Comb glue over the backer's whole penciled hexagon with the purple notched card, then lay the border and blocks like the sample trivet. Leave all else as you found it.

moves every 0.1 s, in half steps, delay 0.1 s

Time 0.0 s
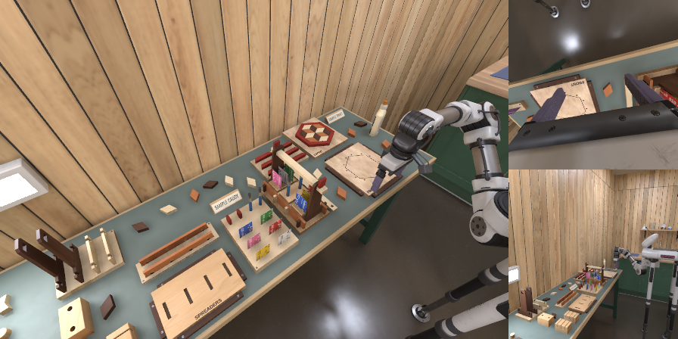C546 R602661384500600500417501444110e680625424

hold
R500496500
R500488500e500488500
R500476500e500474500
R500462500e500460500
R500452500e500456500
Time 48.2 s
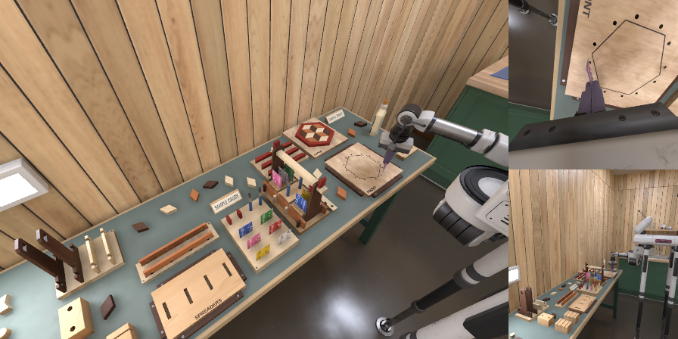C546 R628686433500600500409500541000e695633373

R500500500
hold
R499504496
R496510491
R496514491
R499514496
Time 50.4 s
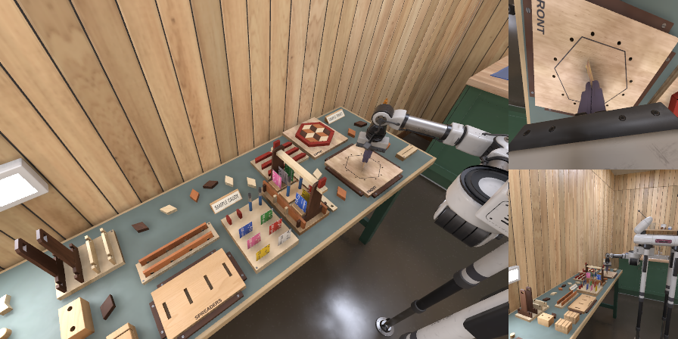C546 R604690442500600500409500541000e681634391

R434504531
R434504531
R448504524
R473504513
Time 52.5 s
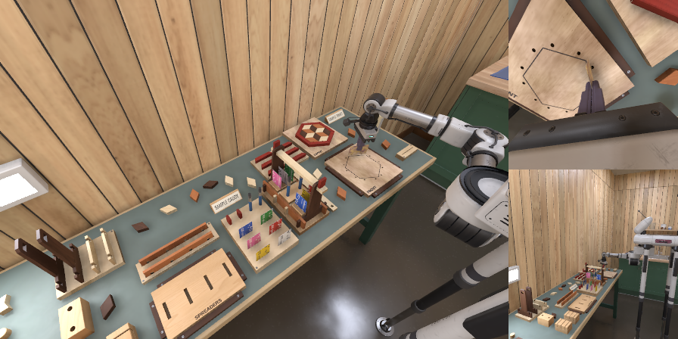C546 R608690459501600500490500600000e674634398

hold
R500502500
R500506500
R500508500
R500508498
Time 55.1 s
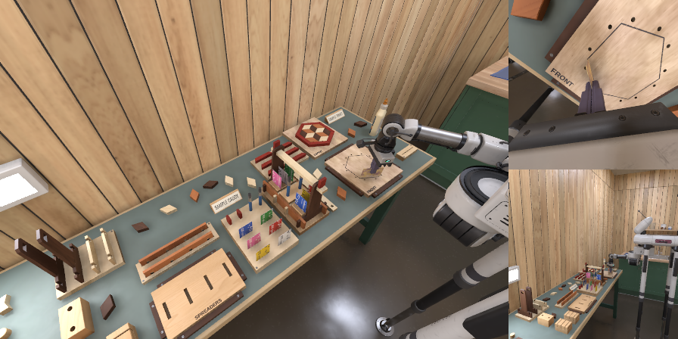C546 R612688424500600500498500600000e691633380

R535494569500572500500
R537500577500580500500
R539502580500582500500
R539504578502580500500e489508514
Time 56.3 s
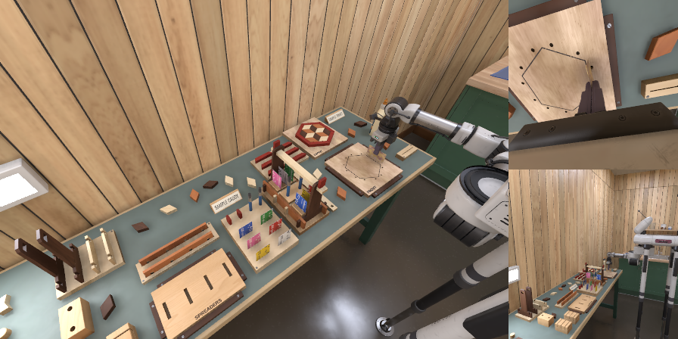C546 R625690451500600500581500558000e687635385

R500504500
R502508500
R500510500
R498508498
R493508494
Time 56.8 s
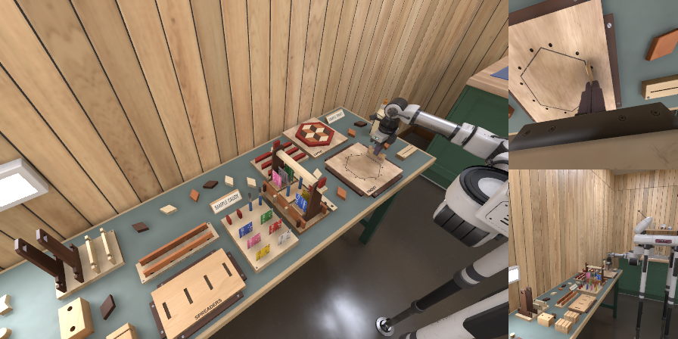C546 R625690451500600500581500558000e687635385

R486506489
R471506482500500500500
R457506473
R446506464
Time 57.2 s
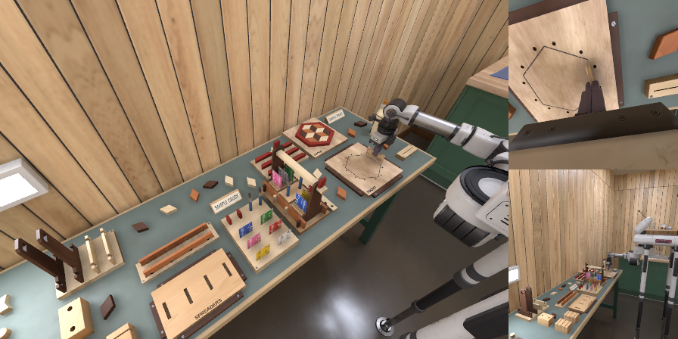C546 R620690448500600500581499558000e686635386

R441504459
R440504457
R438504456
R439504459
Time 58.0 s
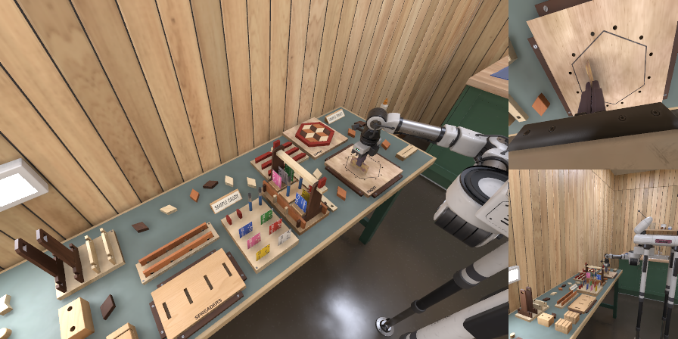C546 R599690433500600500581499558000e679636393

R475504483
hold
hold
R500486500500500500500
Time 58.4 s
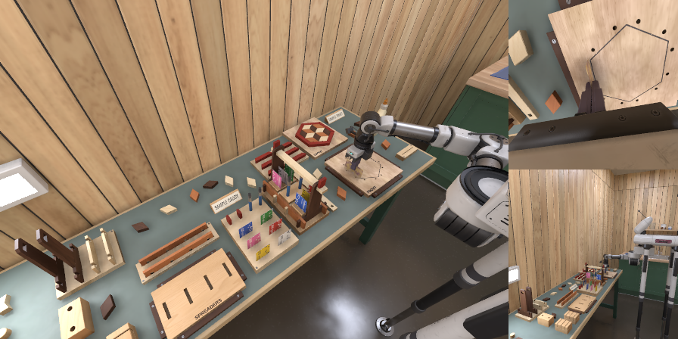C546 R595690430500600500581500558000e678636394

R502470500
R513452507500506500500
R532446515500516502500
R561448529502532502500
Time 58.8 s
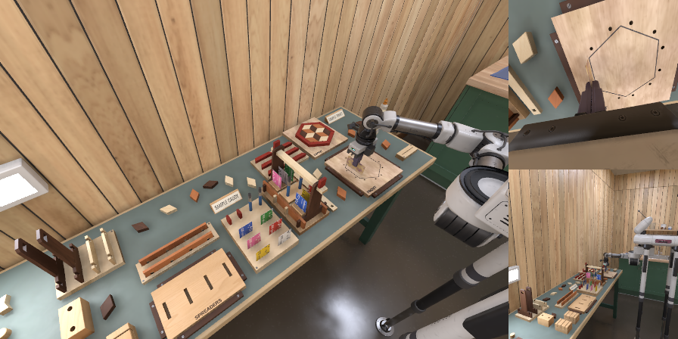C546 R597683431500600500584500554000e679632393

R586458538504546503500
R599470545504558501500
R601478546504564501500e541496451
R599486545504568501500
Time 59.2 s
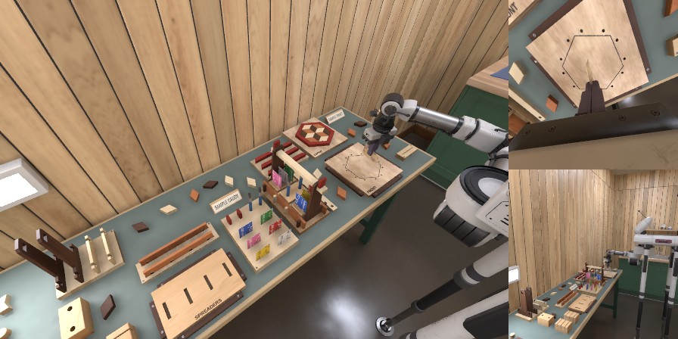C546 R615676439499600503598500520000e688629384

R597492543504570499500
R597496543504570499500
R595496542504570499500
R597498543505570497500
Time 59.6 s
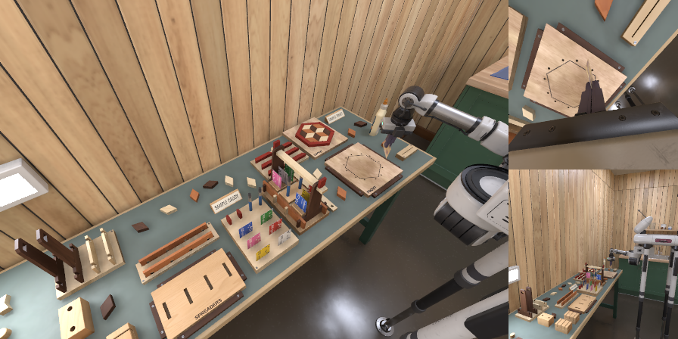C546 R637674449501600506594501466000e693628377

R599502545505568497500
R603508546505566497500
R603516544505562497500
R596524540503552496500e500514500
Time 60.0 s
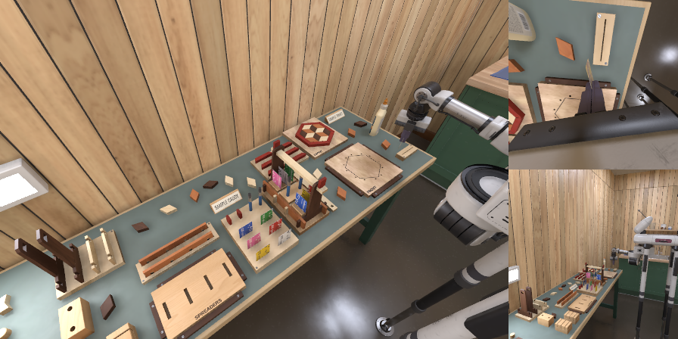C546 R657676458506600507570500429000e694627374

R581532533503540496500
R552536523503526496500
R528532512500512498500
R507520504500504500500
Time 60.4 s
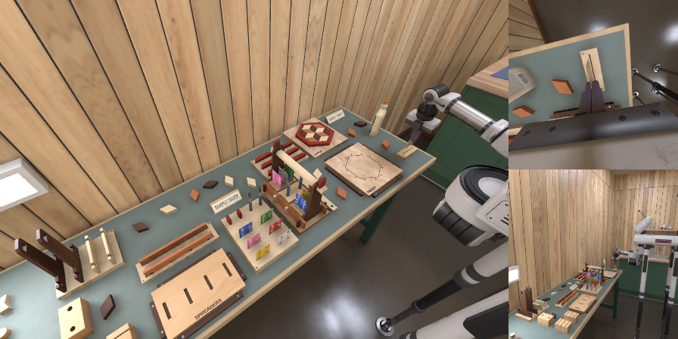C546 R667683463508599506558500419000e694631375

hold
hold
R500500500
hold
R500504500
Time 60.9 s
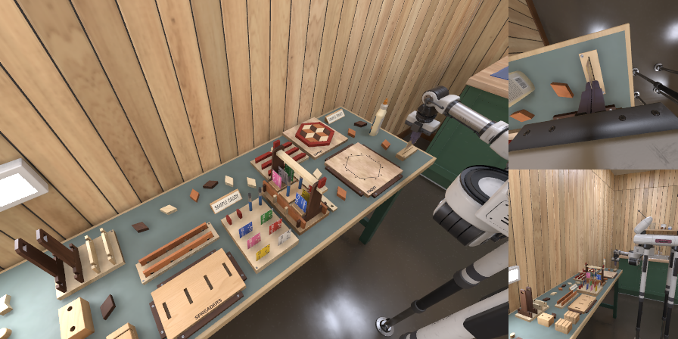C546 R666683463508599506558500418000e694631375

R502508502
R502510502
R502512502500498498500
R500512500
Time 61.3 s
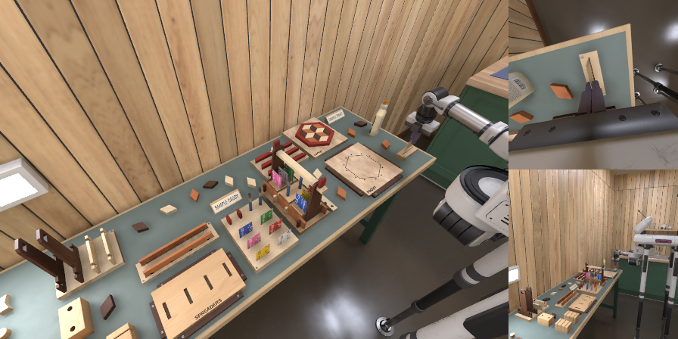C546 R667685463508599506558500419000e694632375

R500512500
R500512500
R500512500
R500514500
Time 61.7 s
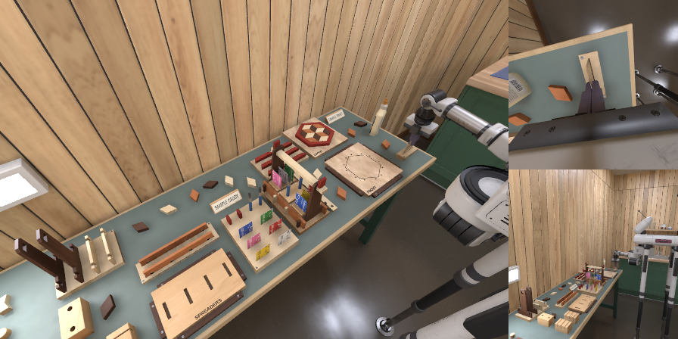C546 R667687463509599506559500419000e694633375

R498512500
R496512497500500502500
R495510497
R498510498497500505500
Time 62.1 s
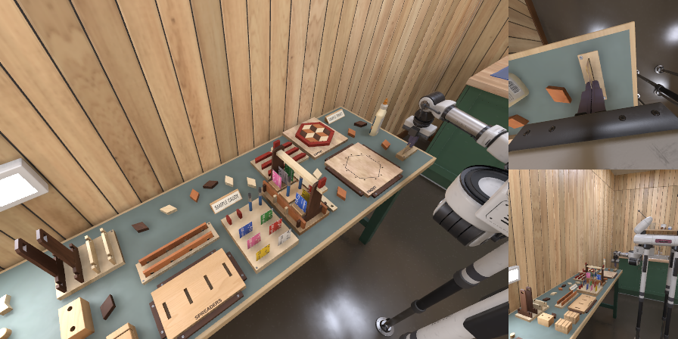C546 R666690463508599506559500419000e694635374

R500510500494500509500
R502510502494500509500
R502510502494500507500
R502510502495500505500
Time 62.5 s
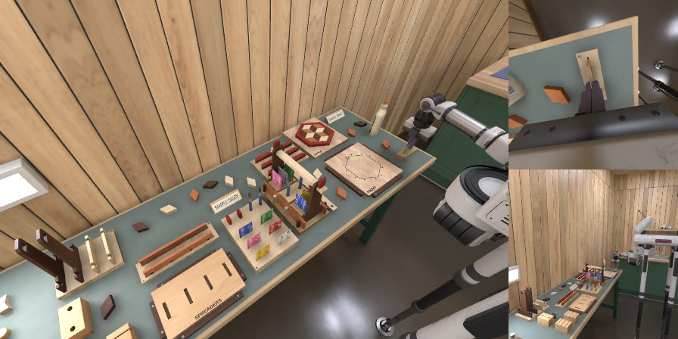C546 R666692463503600503559500419000e693636375

R504512501495500505500
R502510500497500504500
hold
hold
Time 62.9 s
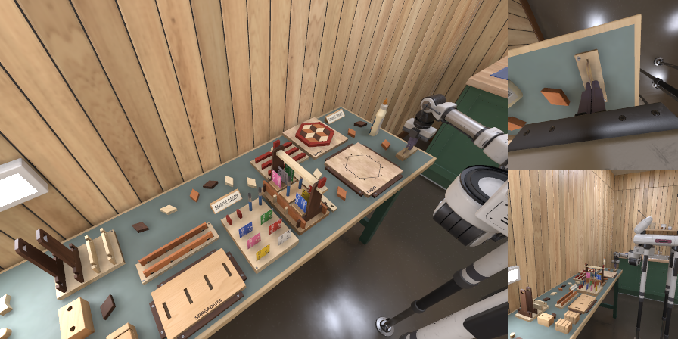C546 R667693463500600500558500419000e693637376

R500500500500500500524
hold
hold
hold
hold
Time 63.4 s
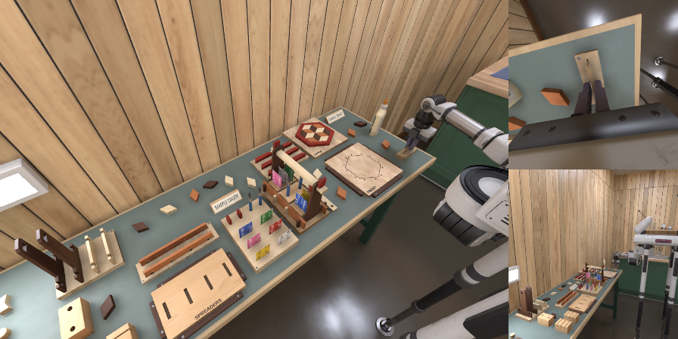C546 R667693463500600500558500419022e693637376

hold
R500496500
R500484500
R500472500
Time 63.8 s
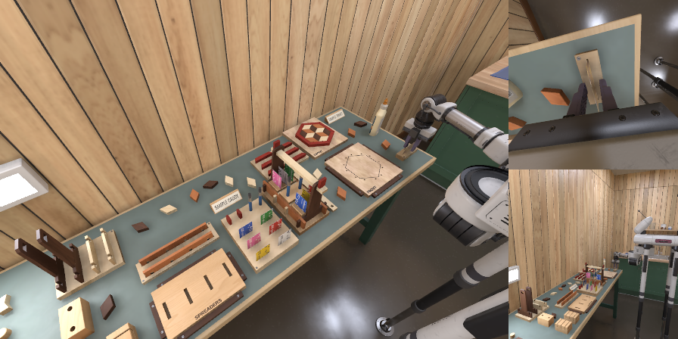C546 R667692463500600500558500419024e693636376

R498462500500500500503
R486458499500500500506
R457454499
R425456497
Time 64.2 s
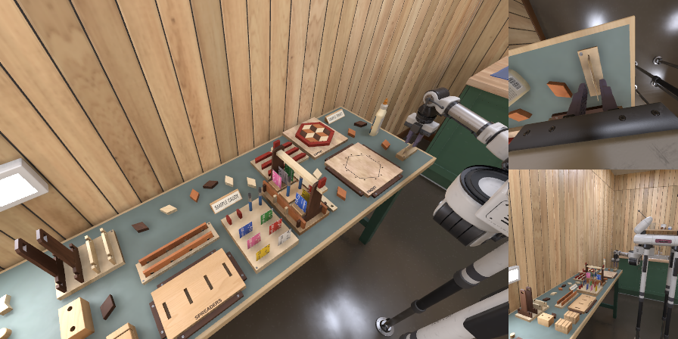C546 R661683463500600500558500419030e692633377

R399462493
R385472492
R379480493
R377484493
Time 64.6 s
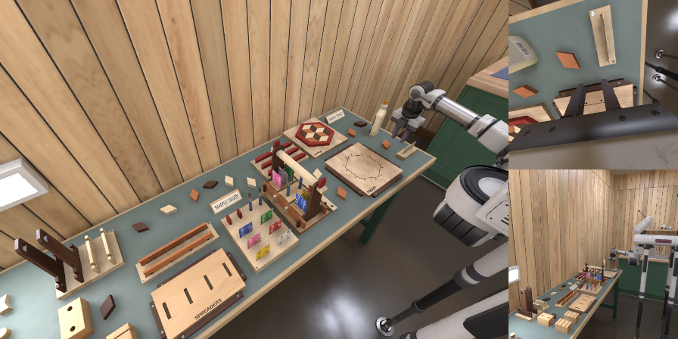C546 R639678461501600500558500419030e688630384

R377486493
R377490493e453502551
R377492493
R377496493
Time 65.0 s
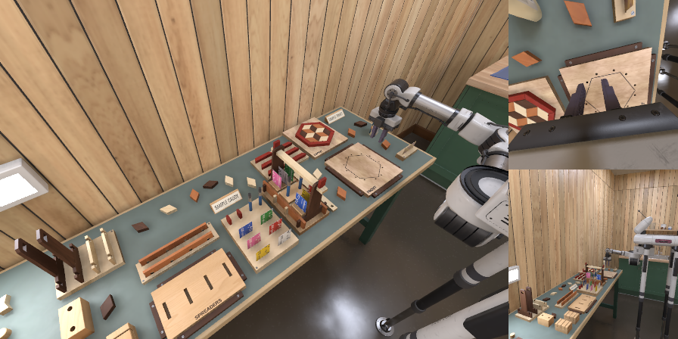C546 R617676459501600500558500419030e679629394

R375496490
R375498490
R377500491
R377502493
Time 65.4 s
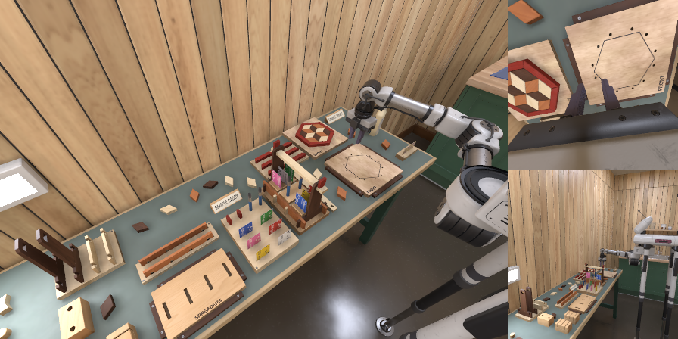C546 R593675457501600500558500419030e665628404

R377504493
R377506493
R377510491
R377512491e401508534
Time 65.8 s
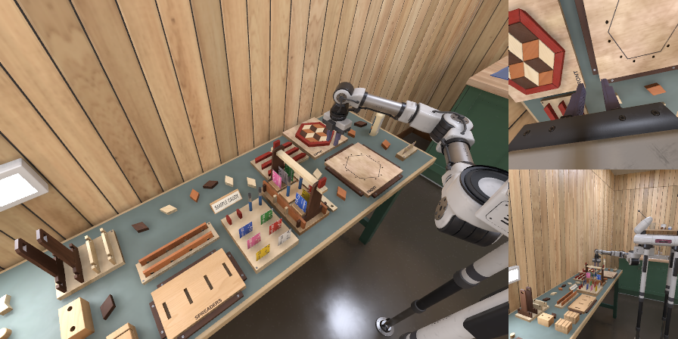C546 R565677455501600500558499419030e648627413

R379516493
R383522492
R391530492
R411534494
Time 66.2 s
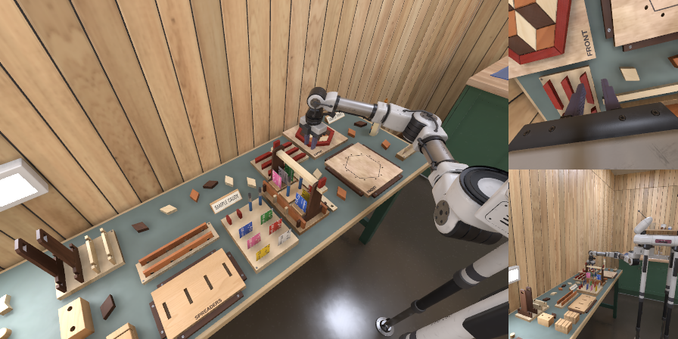C546 R542682453500600500558499419030e628629418

R444536496
R474530499
R492518500
hold
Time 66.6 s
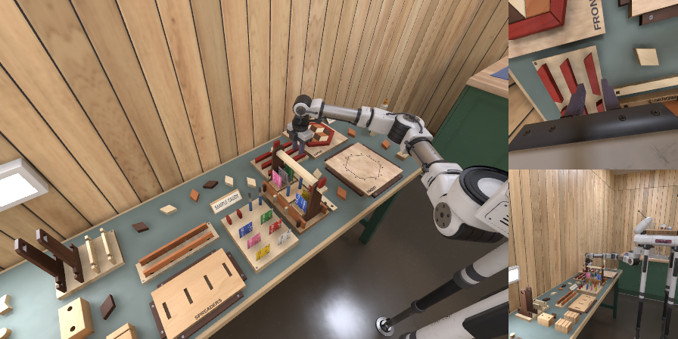C546 R537686453500600500558500419030e621632418

R500500500
hold
R500500500
R502508500
R504516501500502500500
R504530503
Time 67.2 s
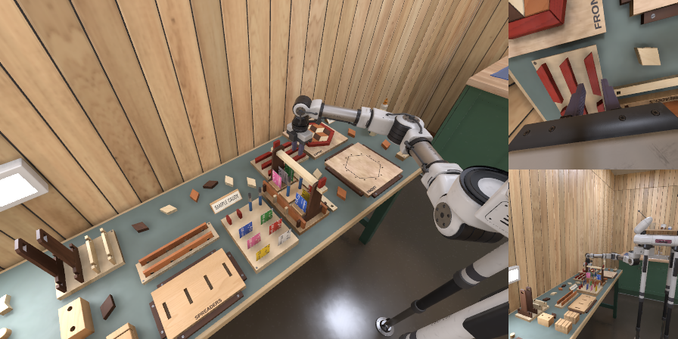C546 R537687453500600500558500419030e621632418

R502538502
R500538500
R500530500
R500518500
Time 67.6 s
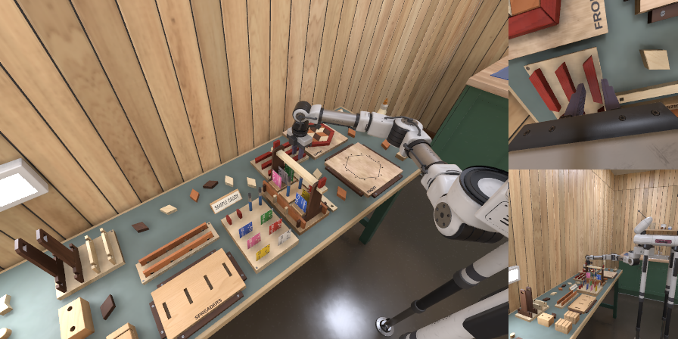C546 R538694453500600500558500418030e621636418

hold
hold
R500498500502500500480
hold
